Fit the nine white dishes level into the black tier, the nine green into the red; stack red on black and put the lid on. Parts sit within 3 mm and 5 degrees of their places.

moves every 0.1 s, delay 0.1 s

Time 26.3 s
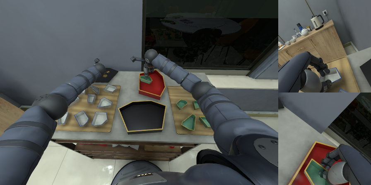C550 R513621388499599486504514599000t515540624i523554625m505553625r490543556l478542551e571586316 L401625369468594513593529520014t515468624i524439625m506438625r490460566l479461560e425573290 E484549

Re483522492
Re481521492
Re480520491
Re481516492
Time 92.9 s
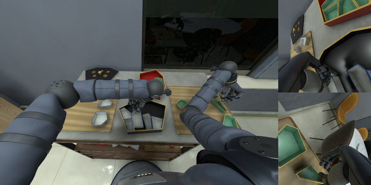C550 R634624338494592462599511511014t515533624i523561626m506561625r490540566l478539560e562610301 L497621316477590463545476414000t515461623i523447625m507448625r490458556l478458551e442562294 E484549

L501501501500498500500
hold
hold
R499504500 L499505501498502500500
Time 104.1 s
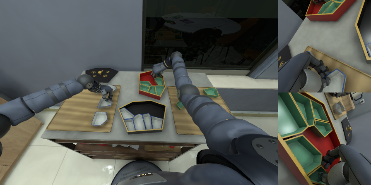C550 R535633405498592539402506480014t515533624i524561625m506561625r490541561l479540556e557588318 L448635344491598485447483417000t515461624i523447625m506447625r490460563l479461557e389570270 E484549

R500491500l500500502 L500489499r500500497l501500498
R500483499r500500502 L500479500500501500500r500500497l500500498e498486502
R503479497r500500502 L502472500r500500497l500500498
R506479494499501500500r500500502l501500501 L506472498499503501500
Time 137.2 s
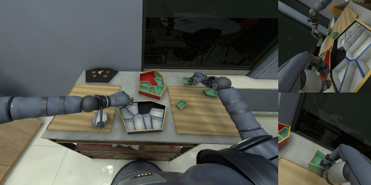C550 R586620374485593533514468594000t514539624i524552626m506553625r490542556l478541551e611608261 L480623329521586547410535475014t515467624i524439625m507439626r490460566l478461559e384555268 E484549

R462499527500516500500 L472500504499482501500
R462499525500515500500 L471500504500482501500
R462499524500515499500 L471500504500481501500
R462500522500516499500 L472500504499481501500
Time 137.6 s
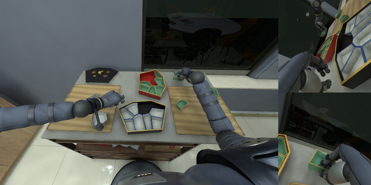C550 R569620386493593536535469588000t514539624i524552626m506553625r490542556l478541551e592616278 L467623331506587550420534450014t515467624i524439625m507439626r490460566l478461559e378560260 E484549

R461499520501516500500 L472500505499482501500
R461500519501515500500 L472500505499482501500
R461500518500515499500 L472499505499481501500
R460500516500515499500 L472499505499481501500
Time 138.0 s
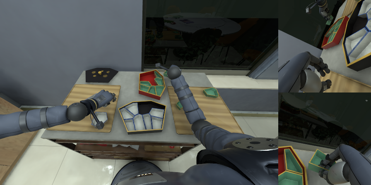C550 R553620394501593537555468577000t514539624i524552626m506553625r490542556l478541551e570617290 L454623333491588548437532429014t515467624i524439625m507439626r490460566l478461559e375563255 E484549

R460500515500515500500 L472500505499481501500e497501496
R460500514500515500500t503516494i498491496m500494497r500501499e458484524 L472500505499481501500e498501497
R460499512500515500500e464478526 L472500505499482501500e499501498
R460499510500516500500e461475524 L471500505499482500500e500501499
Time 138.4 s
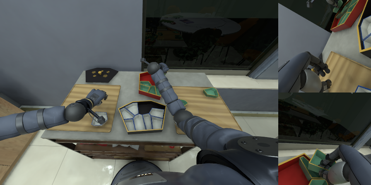C550 R535620400510593535571469563000t515539624i525551626m506554625r490543556l478541551e551611301 L440623335478588542459530414014t515467624i524439625m507439626r490460566l478461559e375564253 E484549

R461500509500515500500 L471500506499481500500
R466500507500512500500 L471499506499481501500
R474500504500509499500 L471500505499481501500
R486500502500505500500 L472499505499481500500
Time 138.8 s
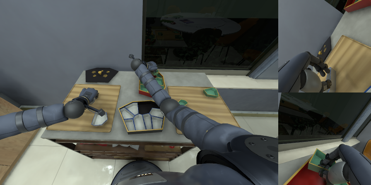C550 R521620403517593533582468548000t515539624i525551626m506554625r490543556l478541551e535600308 L427622337467589532485529405014t515467624i524439625m507439626r490460566l478461559e375564253 E484549

L473500506499482500500
R501500500500500500500 L477503505499485500500e503499505
L482506504499488501500
L490504502
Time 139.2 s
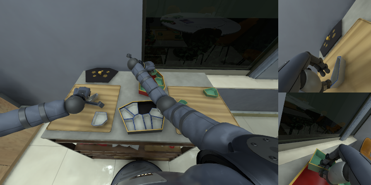C550 R519620403517593533582468547000t515539624i525551626m506554625r490543556l478541551e533598308 L416624338461589522508528404014t515467624i524439625m507439626r490460566l478461559e376565255 E484549

L497502500500498500500
hold
hold
R499500499501504500500
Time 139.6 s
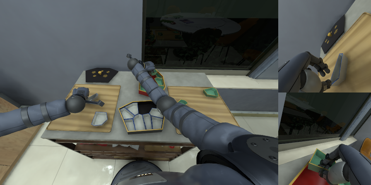C550 R520620403517593533582468547000t515539624i525551626m506554625r490543556l478541551e533599308 L415624338460589522510528404014t515467624i524439625m507439626r490460566l478461559e376565255 E484549

R498501499501508499500e493488506
R497501499501510499500
R499501500501509499500e494484509
R499505499501505499500 L500503500500501500500
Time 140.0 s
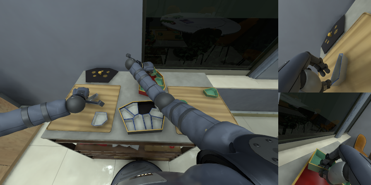C550 R519621403523592532587466535000t515539624i525551626m506554625r490543556l478541551e530593311 L416624338460589522510527404014t515467624i524439625m507439626r490460566l478461559e376565255 E484549

R501510500500502500500 L499507500500502500500
R500515500 L499511499
R500518500e500500500 L499513499
R500518499e501500500 L500513500
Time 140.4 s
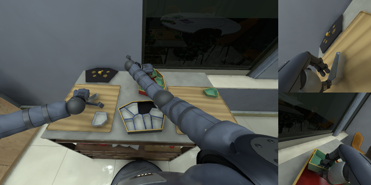C550 R519627403523592531588466534000t515539624i525551626m506554625r490543556l478541551e529592311 L415628338461589522508527404014t515467624i524439625m507439626r490460566l478461559e376567255 E484549

R501514500t504516494i496490496e501499500 L501513500
R501511500e500499502 L501511500
R501508501e500498502 L500508500
R500505501 L500505500
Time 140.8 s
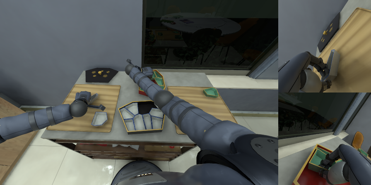C550 R519633403523592531588466534000t515540624i523552626m506554625r490543556l478541551e529592311 L415634338461589522508527404014t515467624i524439625m507439626r490460566l478461559e377570255 E484549

R500503500 L500504500
hold
hold
Rt503512496i499493497m500495498 Lt500496500i499504500m500505499
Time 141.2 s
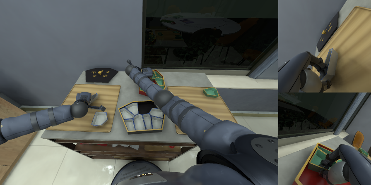C550 R519633403523592531588466534000t515540624i523552626m506554625r490543556l478541551e529592311 L415635338461589522508527404014t515467624i524439625m507439626r490460566l478461559e377570255 E484549

Rt501504499i500497499m500498499 Lt500495500i499505500m500506499
Rt500499500i500501500m500501500 Li500505500m500505500
Rt500498500i500502500m500502500 Lt500496500i500505500m500505500
Rt500497500i500503500m500503500 Lt500496500i500505500m500505500
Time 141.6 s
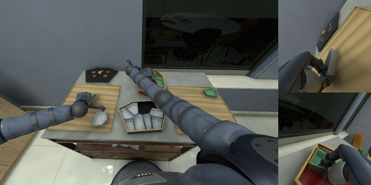C550 R519633403523592531588466534002t515537625i524553626m506555625r490543556l478541551e529592311 L415635339461589522508527404002t515462624i524444626m507445625r490460566l478461559e377570255 E484549

Rt500496500i500504500m500504500 Lt500496500i500505500m500505500
Rt500495500i499508500m500505500r500499504l500499504 Lt500496498i499502499m499502499
Rt500497500r500499503l500499503 Lt501490496i499503498m499503497r500500498l501499498
Ri500504500r500498506l501498505 Lt502485494i499504497m499506496r500500497
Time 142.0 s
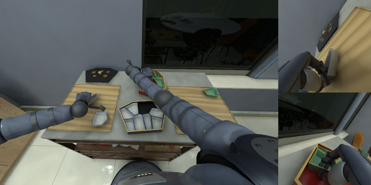C550 R519633403523592531588466534013t515533625i523561626m506560625r490542559l478540553e529592311 L415635338461589522508527404000t515461624i523447625m506447625r490460565l479461559e377570255 E484549

Rm500501500r500499504l501500503 Lr500500497l501500497
R500498500l500500503 L500498500t501489496m500506497r500500497l500500498
R500491500r500500502l500500503 L500488499t501492497i499504499m500505498r500500497l500500498
R501484500r500500502l500500502 L501478499r500500497l500500498
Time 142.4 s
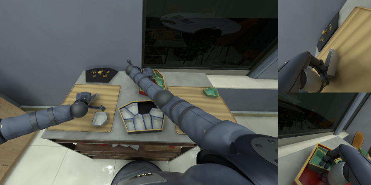C550 R519632403523592531588466534014t515532625i523562626m506561625r490541563l478540558e530592311 L415633338461589522508527404000t515460624i524447625m507447625r490460561l479460556e377569255 E484549

R503479498500499500500r500500502 L504471500500502500500r500500497l501499498e496485499
R507477496500497500500r500500502l501500501 L508471500500503500500t501491497l500499498e497484501
R515482491499493501500 L519480498500506500500i499503499r500499498l500499498e500489504
R524489486498489502500 L531491496500510500500
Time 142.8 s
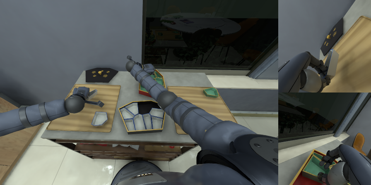C550 R522623401521592532586467539014t515532625i523562626m506561625r490541565l479540559e538597311 L420622338462589524503528404000t515461624i524447625m507447625r490460558l479459553e376564255 E484549

R532492482498486503500l500499500 L542497496500513500500
R536490478497483503500 L548499496500515500500r499499498l500499498
R537488477497481503500e560518480 L550500495500516500500e513502517
R537488477497482503500e559511480 L550500495500516500500e514500519
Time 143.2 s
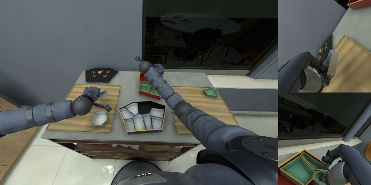C550 R537619392509594532575472560014t515532625i523562626m506561625r490541566l478539559e562608303 L439621337468589532482527406000t515461624i523447625m507447625r490459556l478458551e380565261 E484549

R537489477496482503500 L549500496500516500500r500498499e516502519
R537489478496481502500 L549500496500516500500e516503518
R537488478496482502500 L549500495500516500500e518501519
R537488478496482502500 L549500495500517500500
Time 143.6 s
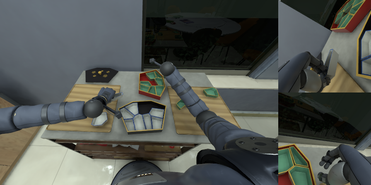C550 R553614382498596528556479580014t515532625i523562626m506561625r490541566l478539559e586609293 L461621335476589539459527413000t515461624i523447625m507447625r490457555l478458551e388566270 E484549

R537489478496482502500 L549499496500516499500
R537489478495482501500 L549500496500516499500e521501518
R536489478495482501500 L549500496500516500500e524499519
R536488478495482501500 L549500496500516500500e525500518
